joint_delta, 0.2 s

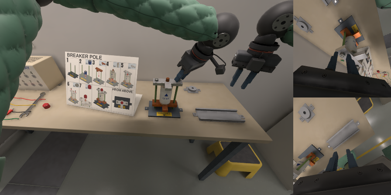R joints 146 82 -122 135 -69 102 87, 476 -413 212, 0 0 -100, -57 -82 0, 27. L joints 122 4 -97 112 99 -93 135, 553 -200 210, 38 23 -90, -52 85 0, 27. Torso joints 485. Camera 144 -14 454, 76 -7 -64, -9 -100 0

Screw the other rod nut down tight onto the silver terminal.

R500499500500500500500500 L484512511493519509486500
